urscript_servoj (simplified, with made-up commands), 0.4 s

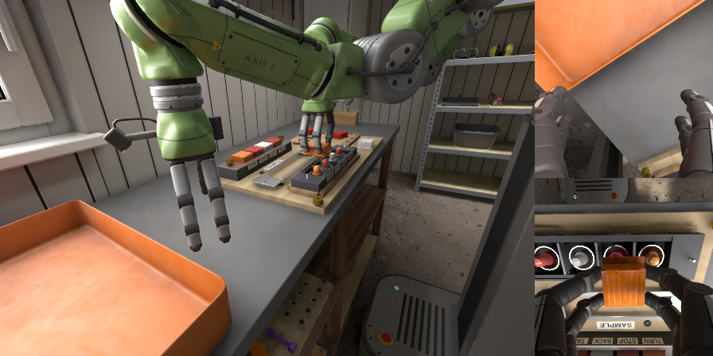R joints -51 25 11 75 123 144 84, 394 191 957, 0 -1 -100, 0 100 -1, 44, tips 19 -30 146, 18 30 146, -18 30 146, -18 -30 146. L joints 50 34 1 76 123 143 -141, 413 597 967, 0 0 -100, 83 -56 0, 126, tips 18 74 147, 18 -74 147, -18 -74 147, -18 74 147. Torso joints 818. Base. Camera 144 801 1152, 52 -75 -40, -83 -55 -6
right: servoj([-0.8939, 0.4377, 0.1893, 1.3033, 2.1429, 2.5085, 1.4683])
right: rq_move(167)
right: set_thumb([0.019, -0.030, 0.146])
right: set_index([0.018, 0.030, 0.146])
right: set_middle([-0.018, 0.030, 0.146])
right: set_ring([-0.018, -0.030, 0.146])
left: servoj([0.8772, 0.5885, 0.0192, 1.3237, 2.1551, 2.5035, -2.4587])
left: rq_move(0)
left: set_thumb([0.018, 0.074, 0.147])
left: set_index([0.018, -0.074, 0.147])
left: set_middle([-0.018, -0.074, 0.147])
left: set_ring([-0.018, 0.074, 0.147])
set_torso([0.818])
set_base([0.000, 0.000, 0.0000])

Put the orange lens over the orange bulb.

right: servoj([-0.9678, 0.5584, 0.0640, 1.1932, 2.3153, 2.2864, 1.7181])
right: rq_move(197)
right: set_thumb([0.019, -0.019, 0.144])
right: set_index([0.018, 0.014, 0.142])
right: set_middle([-0.018, 0.013, 0.142])
right: set_ring([-0.018, -0.013, 0.142])
left: servoj([0.8758, 0.5863, 0.0211, 1.3262, 2.1514, 2.5081, -2.4608])
set_base([0.000, 0.000, -0.0002])
